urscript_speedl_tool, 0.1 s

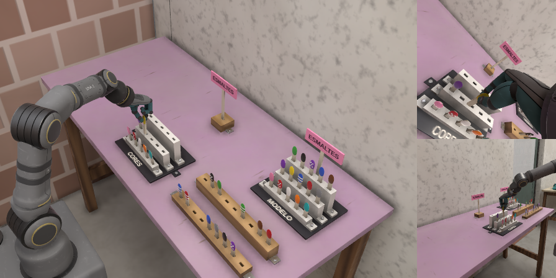R -204 907 1144, 4 100 3, 84 -5 54, 0, tips 13 31 104, 14 45 106, 5 38 54. Base. Camera 1046, 0 66 75, 100 0 0

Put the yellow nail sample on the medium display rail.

speedl(in_tool([0.013, 0.005, 0.013, 0.00, 0.00, 0.00]), a=5)
rq_move(254)
set_thumb([0.000, 0.000, 0.000])
set_index([0.000, 0.000, 0.000])
set_middle([0.000, 0.000, 0.000])
set_base([0.000, 0.000, 0.00])
